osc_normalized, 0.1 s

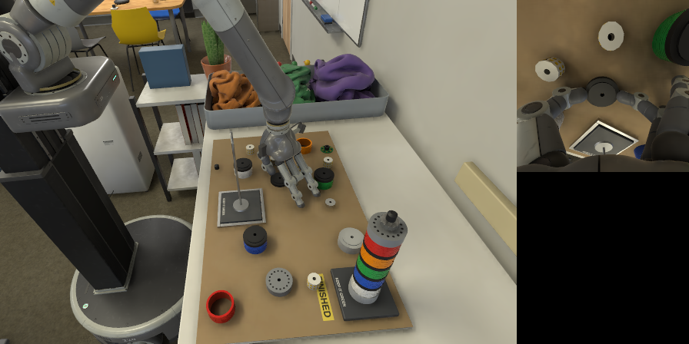R 619 -128 19, 2 -3 -100, 54 -84 4, 48, tips 0 -38 160, 30 117 163, 0 33 160, -30 116 164. Base. Camera 520 -766 626, 4 75 -67, 99 -10 -5

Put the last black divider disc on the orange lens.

[0.001, 0.001, 0.004, 0.000, 0.000, 0.000, 0.58, 0.000, 0.000, 0.000, 0.000, -0.009, 0.005, 0.000, 0.000, 0.000, 0.000, -0.006, 0.001, 0.000, 0.000, 0.000]
